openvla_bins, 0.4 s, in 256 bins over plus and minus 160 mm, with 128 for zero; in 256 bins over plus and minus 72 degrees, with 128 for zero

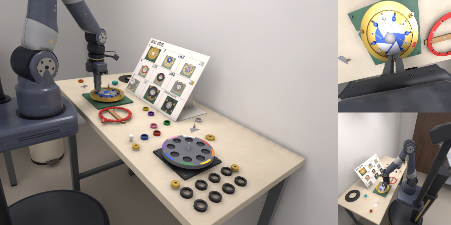R -324 -116 1102, -9 90 42, 63 38 -67, 8. Base. Camera 468, 9 -90 -43

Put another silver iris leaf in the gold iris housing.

127 139 133 129 128 128 1 128 128 128
